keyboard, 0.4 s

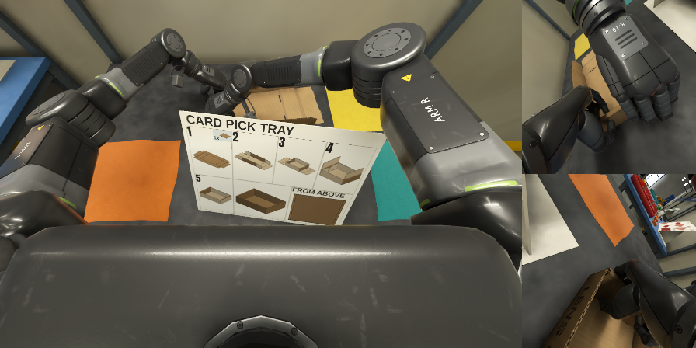R -133 548 424, -2 98 21, -97 3 -23, 27, tips 15 28 124, 21 69 125, 4 70 125, -13 71 121, -27 72 109. L -153 536 510, -4 100 -1, -99 -4 -14, 5, tips 19 -33 107, 18 -60 106, 6 -45 62, -10 -43 56, -22 -42 51. Base. Head 0 66. Camera 572, 0 92 39, 100 0 0

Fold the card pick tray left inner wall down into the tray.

R> a2 x8 thumb 0 5 -1 index 0 -4 -1 middle 0 -3 0 ring 0 -6 0 little 0 -6 0 L> x5
